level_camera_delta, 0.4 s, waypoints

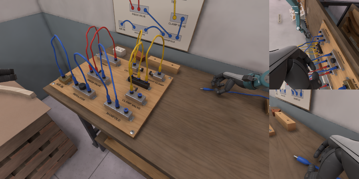R 384 449 442, -52 85 5, 10 0 99, 10, tips 17 29 106, 18 65 108, 7 44 74. L -374 247 296, 5 64 76, -100 0 7, 0, tips 18 -36 106, 19 -58 108, 6 -43 74. Base. Head -7 46. Camera 463, 0 72 70, 100 0 0

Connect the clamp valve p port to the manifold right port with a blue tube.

R494519500500504501496t500504499i500499500m500500500 L500500500t500500500i500500500m499500500 B500500500
